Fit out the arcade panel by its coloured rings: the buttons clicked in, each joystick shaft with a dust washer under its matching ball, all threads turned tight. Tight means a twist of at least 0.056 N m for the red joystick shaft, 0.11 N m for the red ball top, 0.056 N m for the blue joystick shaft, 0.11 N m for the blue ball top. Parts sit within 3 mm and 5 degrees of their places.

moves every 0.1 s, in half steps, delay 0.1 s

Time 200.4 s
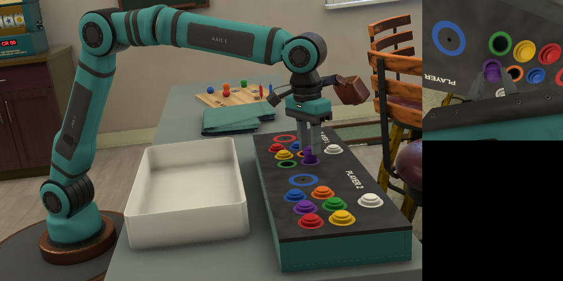C519 R546601506500600500451500587033

R498544501
R498544501
R498538501
R499538503
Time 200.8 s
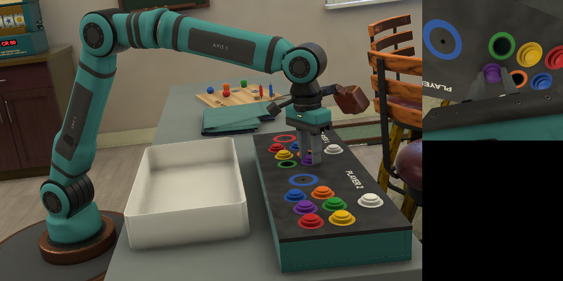C519 R546606506500600500451500587034

hold
R499536503
R499516503
R499496503
R499490503
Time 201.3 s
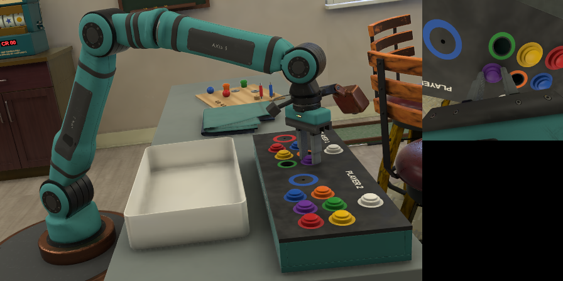C519 R546606506500600499451501587034

R499488503
hold
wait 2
R499488503502500499511
hold
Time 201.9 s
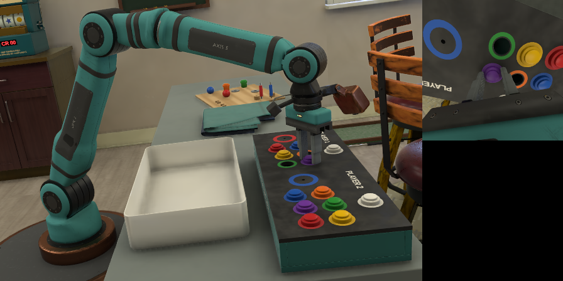C519 R546606506499600499451500587034

hold
hold
R497482502
R497456507
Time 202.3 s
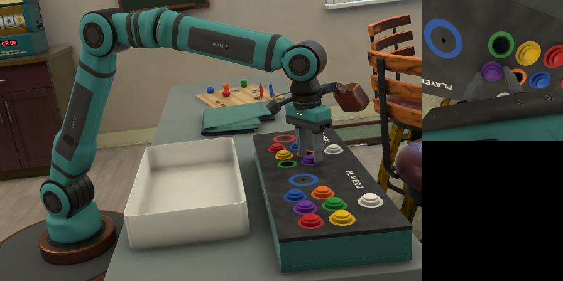C519 R546605506500600500451500587045

R494438530
R489438574
R483452614
R478472641
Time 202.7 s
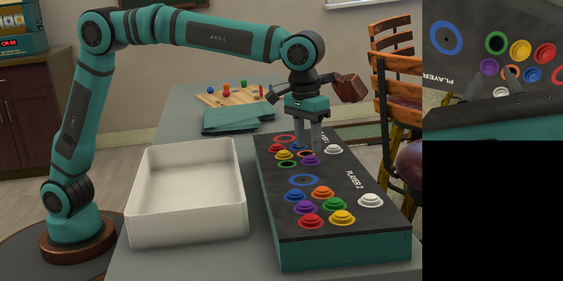C519 R545598510500600500451500587045

R475486652
R476494657
R476496657
R476496657
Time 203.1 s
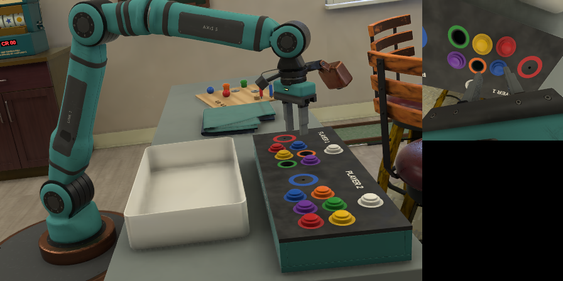C519 R542595529500600500451500587045

R476496657
R476496657
R477496658
R476498657
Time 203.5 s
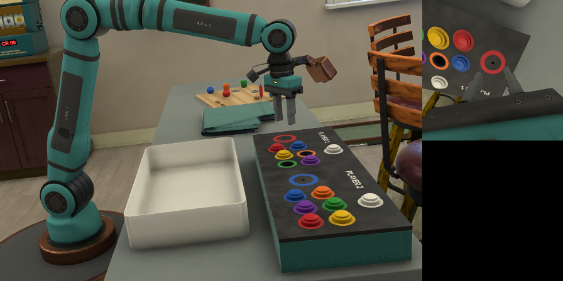C519 R539595553500600499451500587045

R476498657
R476498657
R476496657
R476496657
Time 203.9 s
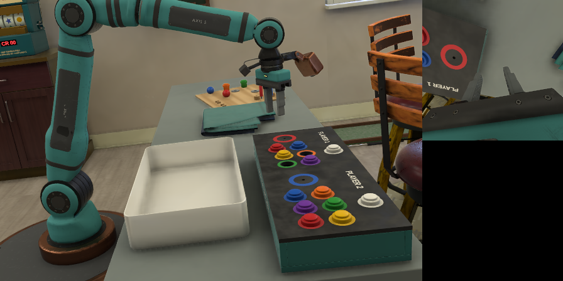C519 R535595580500600499451501587045

R476496657
R476498657
R476496657
R478498656
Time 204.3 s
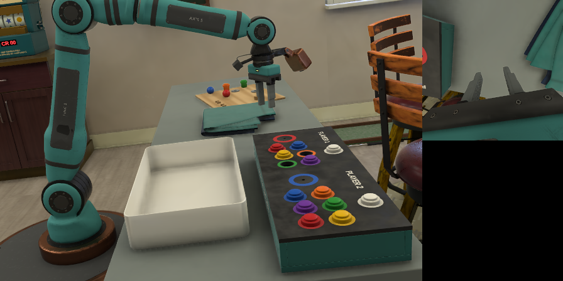C519 R531595605500600499451501587045

R478498656
R478500656
R476498657
R476498657
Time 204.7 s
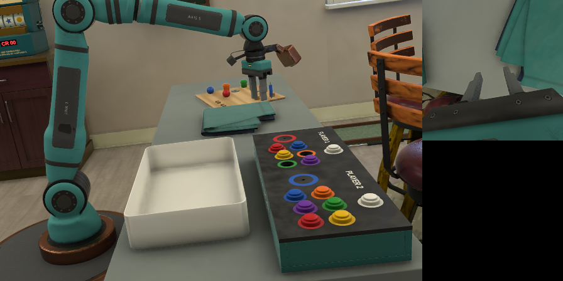C519 R528595629500600499451501587045

R476498657
R478498656
R478498656
R478496656
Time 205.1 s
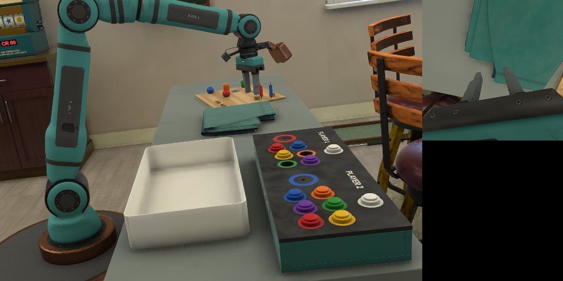C519 R524595653500600499451501587045

R476496654
R476498654
R476498654
R476498654
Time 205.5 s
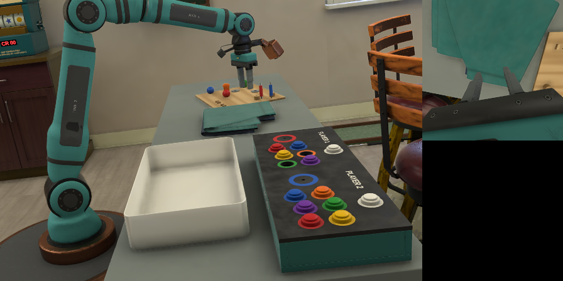C519 R521595678500600499451501587045

R476498654
R476498654
R476496654
R476496654
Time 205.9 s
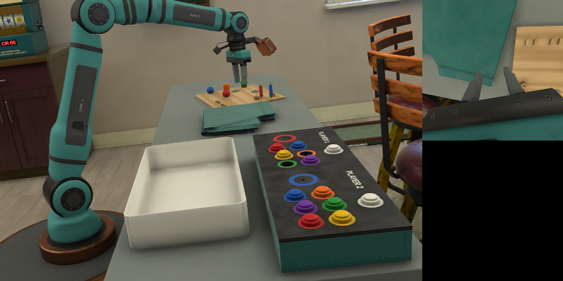C519 R517595702500600499451501587045

R476496654
R476498654
R476498654
R476498654
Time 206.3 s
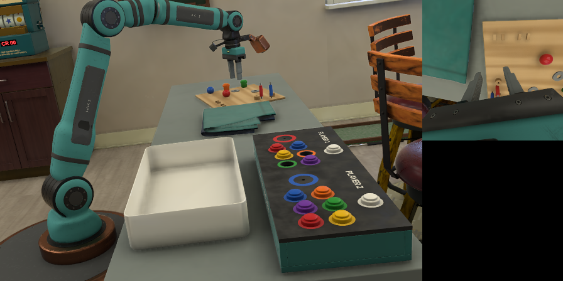C519 R514595723500600499451501587045

R476498654
R476498654
R476496654
R476496654
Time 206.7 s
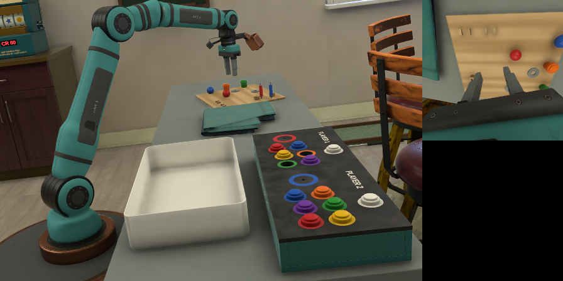C519 R510595750500600499451501587045

R476500654
R475508652
R477526644
R479550633
